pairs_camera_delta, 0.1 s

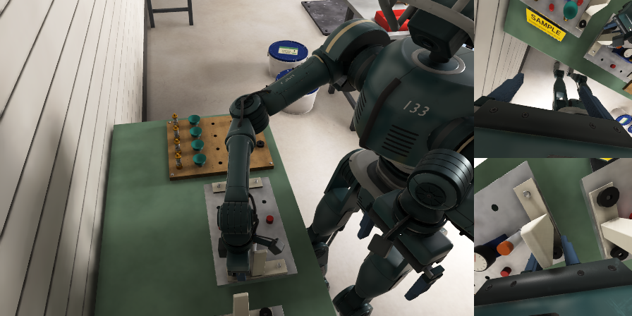R 11 265 864, 7 70 71, -4 71 -70, 32. L 252 172 604, -2 70 72, -41 -66 63, 110. Base. Camera 902, 2 -70 -72

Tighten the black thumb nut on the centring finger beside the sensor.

R: position x=-26 y=-4 z=+4 | L: position x=+0 y=+0 z=+0 | base forward=+0 left=+0 turn_left=+0.0
